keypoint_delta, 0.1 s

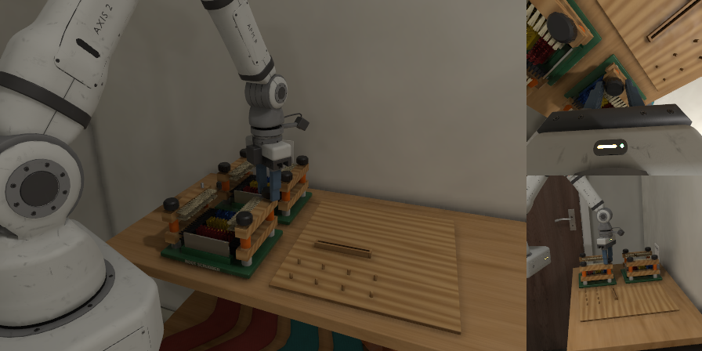R 4 363 796, 0 100 1, 55 0 -84, 40. Camera 491, -1 38 93, 100 2 0

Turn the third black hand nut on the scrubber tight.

R500500500481500480519500520
